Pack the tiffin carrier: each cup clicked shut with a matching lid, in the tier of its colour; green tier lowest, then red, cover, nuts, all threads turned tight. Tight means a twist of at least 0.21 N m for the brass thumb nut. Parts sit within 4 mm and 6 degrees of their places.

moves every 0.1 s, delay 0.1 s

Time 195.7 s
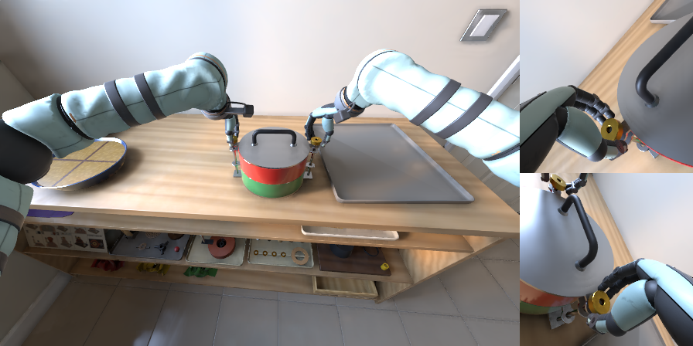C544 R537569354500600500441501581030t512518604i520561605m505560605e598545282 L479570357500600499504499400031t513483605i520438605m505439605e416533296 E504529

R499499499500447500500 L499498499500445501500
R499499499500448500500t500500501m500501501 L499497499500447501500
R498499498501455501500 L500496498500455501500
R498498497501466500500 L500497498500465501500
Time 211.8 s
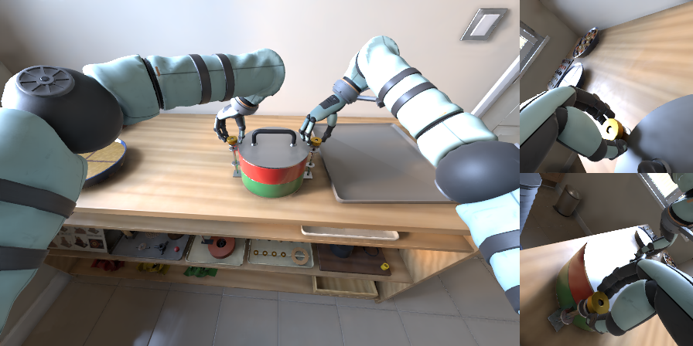C544 R537569354500600500401500484027t513519604i521558606m506559605e574544292 L479570357500600500592500461028t513481604i520440605m505440606e446522297 E504529

R500499497500527500500t500503500 L500498498499526500500t500498499i500501500m500502499
R500498498500538500500i499497499 L501498498500537499500t500493498i499503499m500504498
R500498498500547500500t503511498i499494498m499496498 L501498498500544499500t500488496i499506498m500507497
R500498498500552500500t504517495i498491497m499492497e531501484 L500498497500547500500t500487496i499507498m500508497
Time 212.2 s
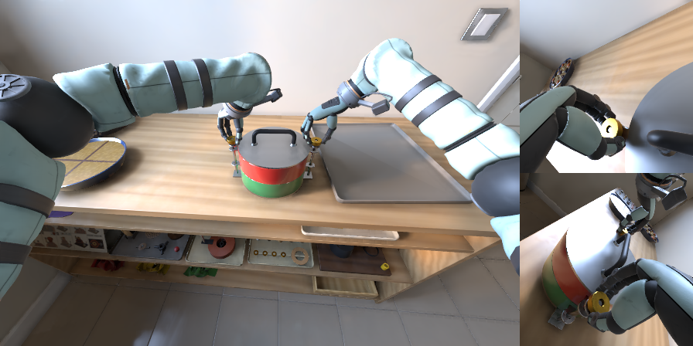C544 R537570354501600500405501530024t511520604i520556605m506557605e587548288 L480570357500600500566500425023t514477604i520442605m505441605e434524297 E504529

R500498498501554501500t504518495i498490498 L499498497500547500500t500491498i499504499m500507498
R500498497501554501500t504518495i498489497m500491497 L499498498500547499500t500490497i499505499m500508497
R500498497500554501500m500492497 L500498498500548499500t500491498m500507498
R499498498500554500500t503516495 L500498498500548500500i500504499
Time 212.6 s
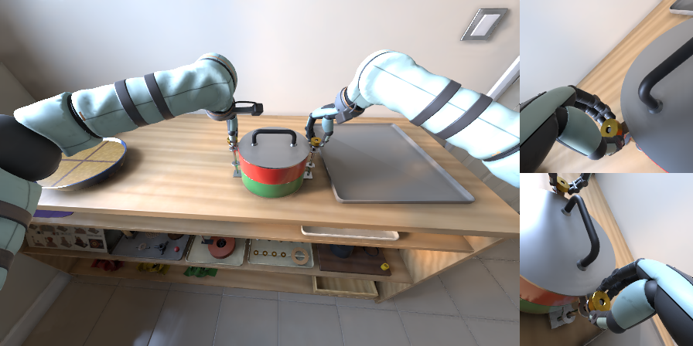C544 R537570353500600500456500590021t512523604i520556606m505556605e598544282 L480570357500600500500500400021t513476604i519443605m505442605e417534296 E504529

R499498498500554500500t503515496m500492497 L499498498500548500500m500506498
R499498497500554500500t503513496i499490497 L500498498500548500500t500489497m500507498
R499498497500554499500t504513497m500493498 L500498498500548500500t500487496i499505499m500508497
R500498498500549499500t504512497i499491498 L500498498500549500500t500485495
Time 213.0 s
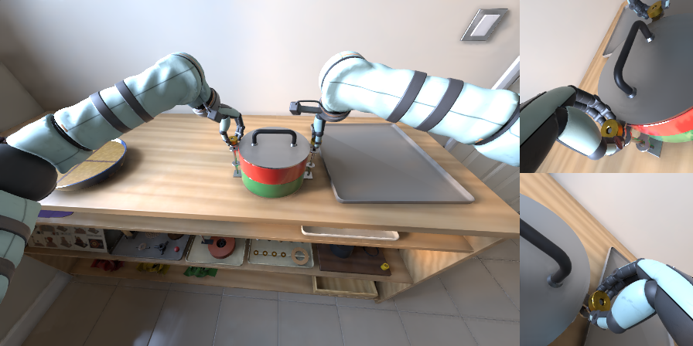C544 R537570353499600499535501594021t511522604i520556606m505556605e591533284 L479570356500600499434499425021t513477604i520444604m505442605e409544294 E504529

R500497498501540499500t503511497m500493498 L500498498500548500500
R500497498500527499500m500494498 L501497499501548500500t500483495i499507499m500510497
R500497498500513499500t503510498 L501498499501549500500
Rt503509498i498492498m500495498 L502498498500544500500
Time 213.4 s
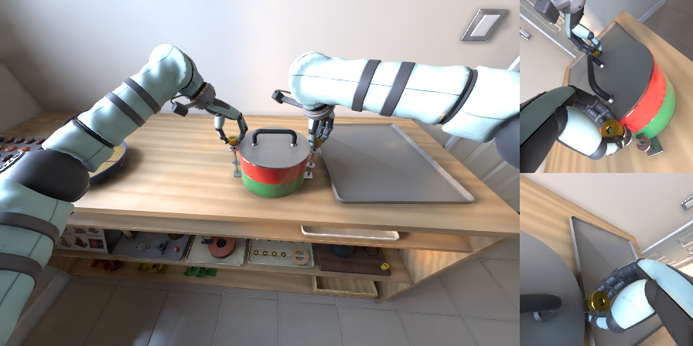C544 R537570353500600500576500565021t512522604i521556606m506556605e577525287 L479570357500600500401500487021t514477604i520444605m505443605e417549297 E504529

Rt502508498i498493498 L502497498500536501500
Rm499496498 L501498497501525501500t498484495i500505498m500508497
Rt502508498 L501498497501512501500t498485496m500507498
Rt502510498i499492498 Lt497487497i500503499m500506498
